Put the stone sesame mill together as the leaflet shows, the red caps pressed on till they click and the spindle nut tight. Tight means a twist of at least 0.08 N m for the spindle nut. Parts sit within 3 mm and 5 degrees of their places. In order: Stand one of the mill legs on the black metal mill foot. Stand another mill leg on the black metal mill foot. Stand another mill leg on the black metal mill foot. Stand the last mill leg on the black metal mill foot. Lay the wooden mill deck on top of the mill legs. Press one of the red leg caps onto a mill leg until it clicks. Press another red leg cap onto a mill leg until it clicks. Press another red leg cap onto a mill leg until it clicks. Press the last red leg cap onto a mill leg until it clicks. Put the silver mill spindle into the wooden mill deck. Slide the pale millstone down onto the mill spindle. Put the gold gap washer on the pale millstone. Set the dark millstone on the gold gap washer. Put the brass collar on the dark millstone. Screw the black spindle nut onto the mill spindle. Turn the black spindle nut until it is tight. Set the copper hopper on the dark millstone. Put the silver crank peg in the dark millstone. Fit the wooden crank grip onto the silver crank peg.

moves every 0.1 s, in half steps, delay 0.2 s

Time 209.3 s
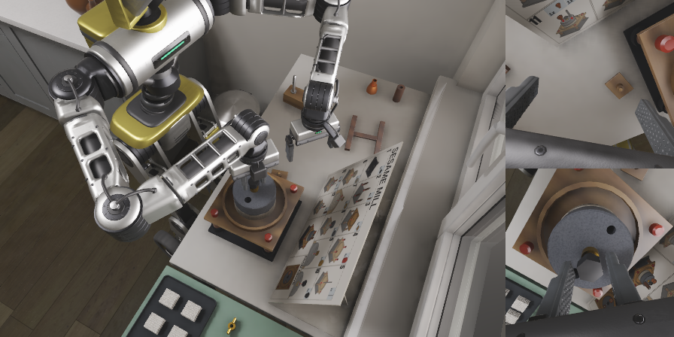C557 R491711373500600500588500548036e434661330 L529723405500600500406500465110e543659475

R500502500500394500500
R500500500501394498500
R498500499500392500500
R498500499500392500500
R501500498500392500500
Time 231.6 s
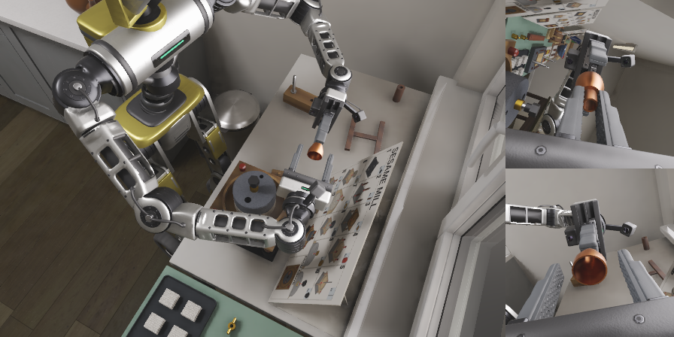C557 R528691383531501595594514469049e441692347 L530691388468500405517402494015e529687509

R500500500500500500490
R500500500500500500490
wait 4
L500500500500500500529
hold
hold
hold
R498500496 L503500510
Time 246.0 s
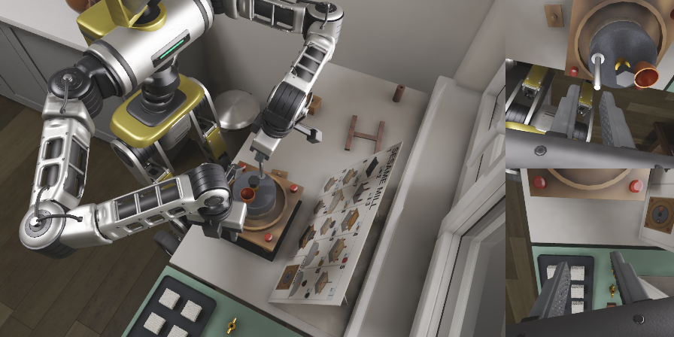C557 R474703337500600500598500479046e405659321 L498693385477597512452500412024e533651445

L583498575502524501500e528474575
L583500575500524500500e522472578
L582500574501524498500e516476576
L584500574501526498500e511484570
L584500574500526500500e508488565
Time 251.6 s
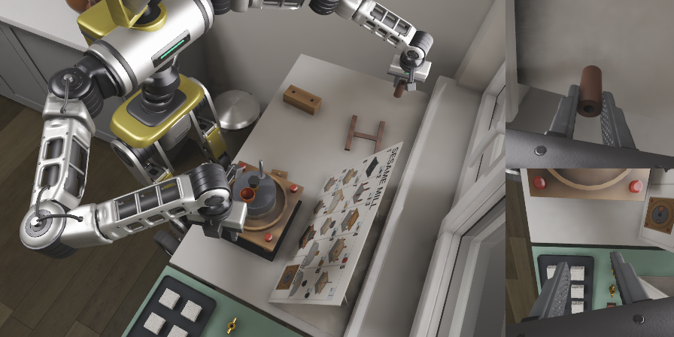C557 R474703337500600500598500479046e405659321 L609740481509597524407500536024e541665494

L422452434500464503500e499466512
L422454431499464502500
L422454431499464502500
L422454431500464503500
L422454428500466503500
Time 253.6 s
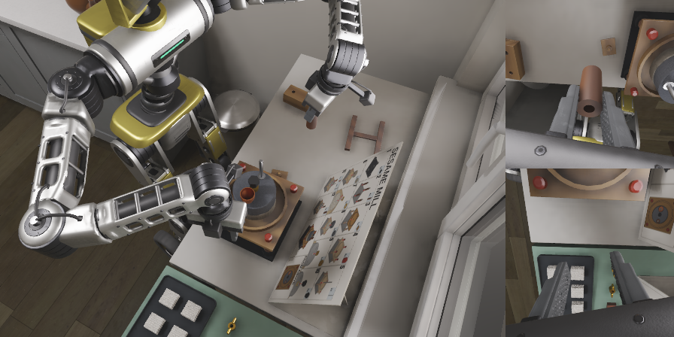C557 R474703337500600500598500479046e405659321 L525687407479597516441500419024e542641472

L424454428499464502500e474468439
L426456429498464499500e468464440
L428464433498464499500e468468444
L444492448499468502500
L465518467499474502500
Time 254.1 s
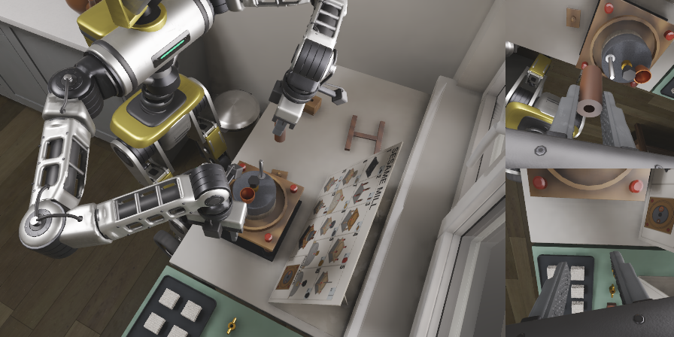C557 R474703337499600500598501479046e405659321 L507676390476597509468501405024e535633455

L487520485
L497508495500496500500
L500502500
hold
hold
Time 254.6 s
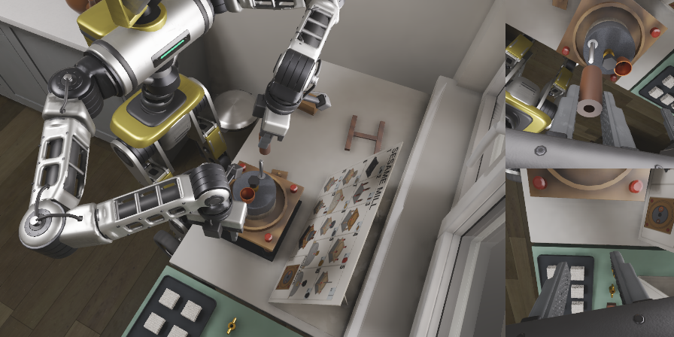C557 R474703337500600500598500479046e405659321 L498677382474597504486500401024e532632448

hold
L493520502
L488540503
L489546504
L493538502
L496530502
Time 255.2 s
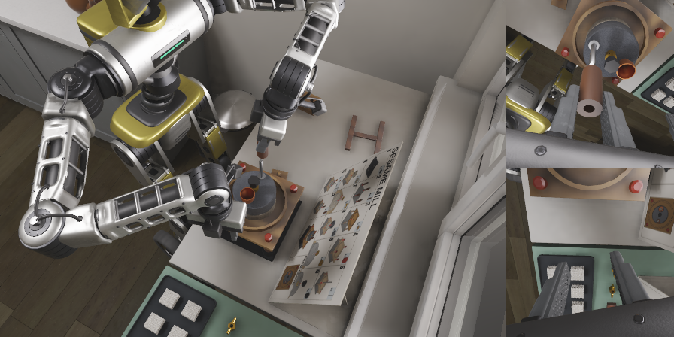C557 R474703337500600500598500479046e405659321 L497681382474597504486500401024e532634448

L497524500
L500520500
L500514500
L500508500
hold
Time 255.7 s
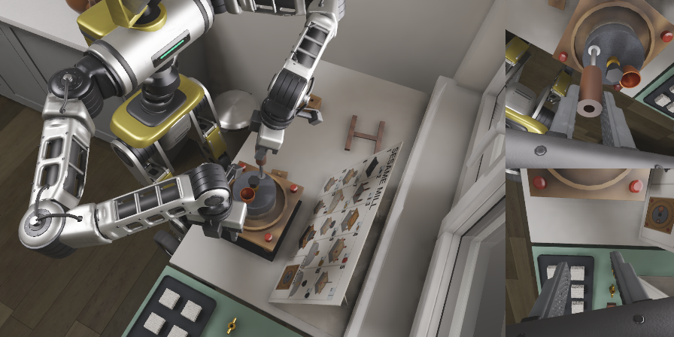C557 R474703337500600500598500479046e405659321 L496690383474597504486500401024e533638448

hold
hold
L500510500
L500524500
L500538500e501510498
L500544500
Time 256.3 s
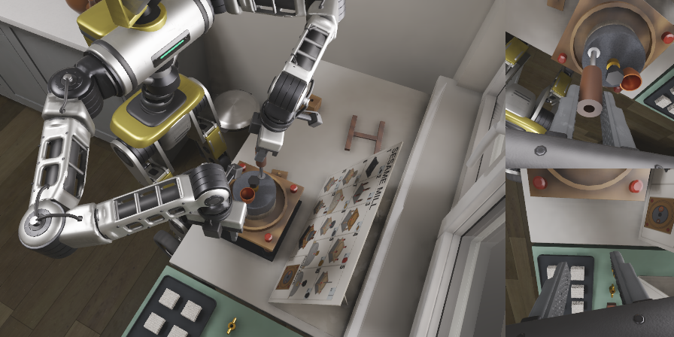C557 R474703337500600500598500479046e405659321 L495691383474597504486500401024e534639448

L500546500498500499500
L500546500
L500538500
L500526500
L500514500
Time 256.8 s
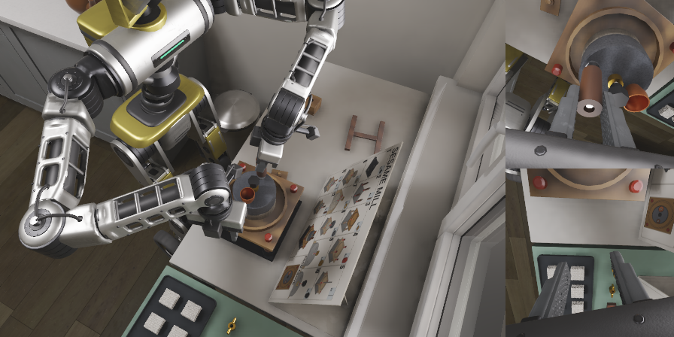C557 R474703337500600500598500479046e405659321 L496703383475597503486500401024e534643448

L500504500
hold
hold
L500500500500500500516
hold
hold
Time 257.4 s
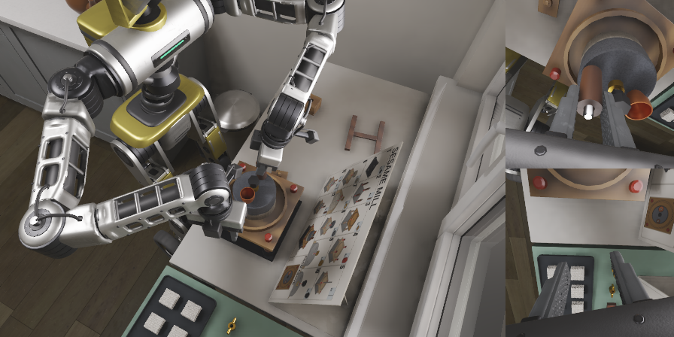C557 R474703337500600500598500479046e405659321 L495706383475597503486500401024e534645448

hold
L500486500
L500462500
L502440501
L503428505501504498500
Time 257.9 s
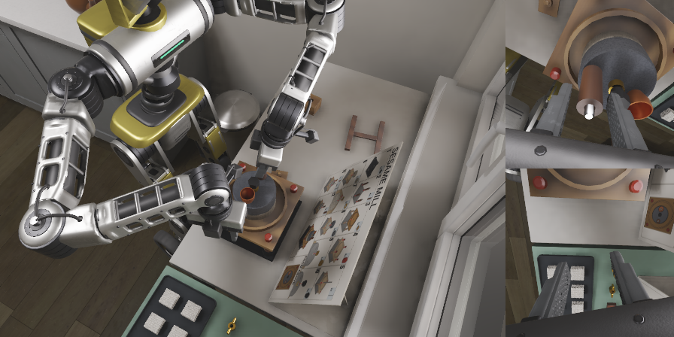C557 R474703337500600500598500479046e405659321 L495705383475597503486500401040e534645448

L513430525500510497500
L525444555499512494500e516466554
L537456580499514494500e522470573
L541464588499514494500e523480584
L541468588499514494500e519488586
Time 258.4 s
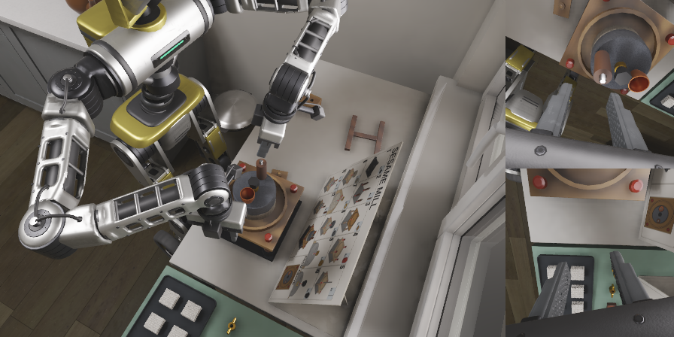C557 R474703337500600500598500479046e405659321 L498688388477597504481500402040e536636454

L542472589499516494500e513492587
L538484581499516494500
L533502569499516494500
L521512547501512496500
L511510521
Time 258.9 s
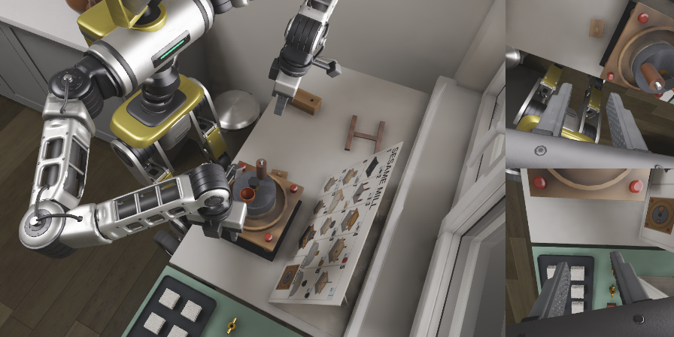C557 R474703337500600500598500479046e405659321 L509680412483598505467499406040e541633477

hold
hold
hold
hold
hold
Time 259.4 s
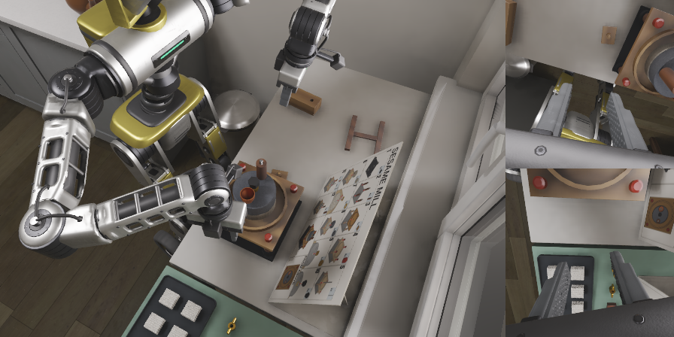C557 R474703337500600500598500479046e405659321 L512682418485599506462500407040e541635483

hold
hold
hold
hold
hold
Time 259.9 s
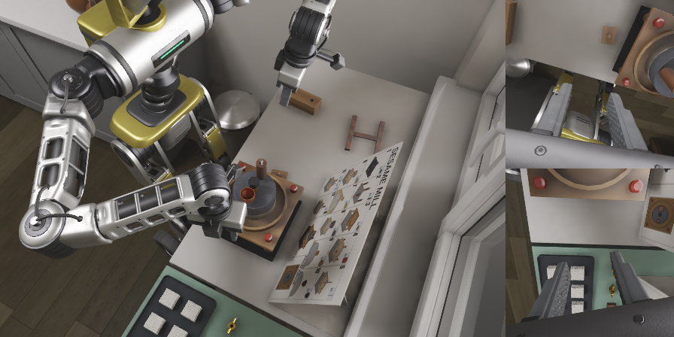C557 R474703337500600500598500479046e405659321 L512682418485599506462500407040e541635483

hold
hold
hold
hold
hold
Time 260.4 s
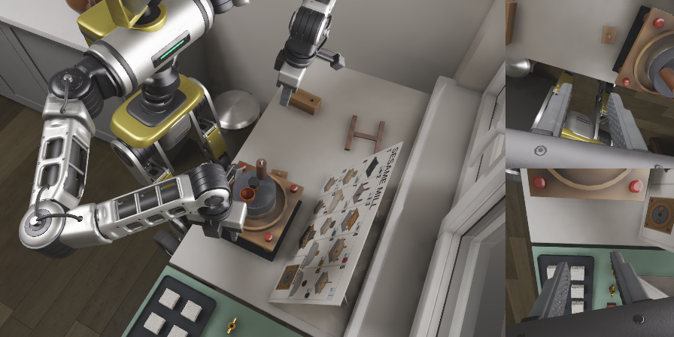C557 R474703337500600500598500479046e405659321 L512682418485599506462500407040e541635483

done
